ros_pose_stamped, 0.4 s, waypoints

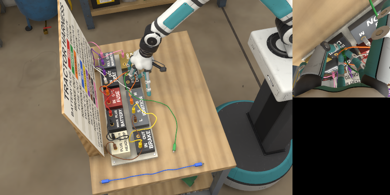R 676 -95 75, 34 0 -94, 94 -1 34, 19, tips 0 -18 147, 113 -37 129, 11 14 146, -11 14 147, -113 -36 129. Base. Camera 731 747 1171, -6 -55 -84, -98 18 -5
pose: {position: {x: 0.6764, y: -0.0946, z: 0.0751}, orientation: {x: 0.698, y: 0.694, z: 0.124, w: 0.123}}
gripper: {position: 0.0194}
thumb: {thumb_x: 0.0000, thumb_y: -0.0177, thumb_z: 0.1467}
index: {index_x: 0.1127, index_y: -0.0368, index_z: 0.1293}
middle: {middle_x: 0.0112, middle_y: 0.0138, middle_z: 0.1465}
ring: {ring_x: -0.0108, ring_y: 0.0140, ring_z: 0.1465}
little: {little_x: -0.1125, little_y: -0.0364, little_z: 0.1293}
base: {forward: 0.0000, left: 0.0000, turn_left: 0.000}

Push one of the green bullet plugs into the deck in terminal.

pose: {position: {x: 0.6813, y: -0.0950, z: 0.0759}, orientation: {x: 0.698, y: 0.695, z: 0.123, w: 0.122}}
gripper: {position: 0.0047}
thumb: {thumb_x: 0.0000, thumb_y: -0.0174, thumb_z: 0.1471}
index: {index_x: 0.1127, index_y: -0.0364, index_z: 0.1289}
middle: {middle_x: -0.0082, middle_y: 0.0113, middle_z: 0.1385}
ring: {ring_x: 0.0081, ring_y: 0.0090, ring_z: 0.1376}
little: {little_x: -0.1128, little_y: -0.0362, little_z: 0.1291}
